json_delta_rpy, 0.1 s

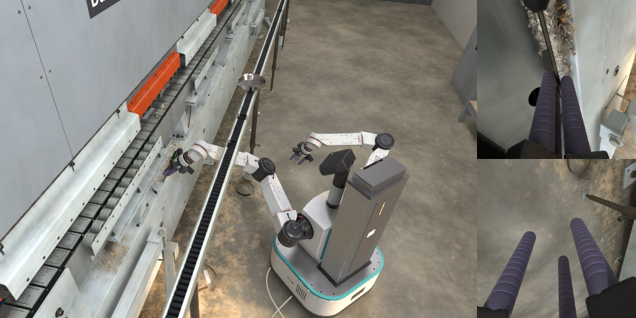R 555 -230 395, 45 4 -89, 37 90 23, 56. L 622 624 620, 46 57 -69, -48 -50 -73, 11. Camera -663 1108 1837, 62 -45 -64, -56 -83 4

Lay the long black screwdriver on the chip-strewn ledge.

{"left": {"position": {"x": 12.5, "y": -1.2, "z": 0.4}, "rotation": {"roll": -0.5, "pitch": 0.4, "yaw": -0.1}, "grip": 0.00}}
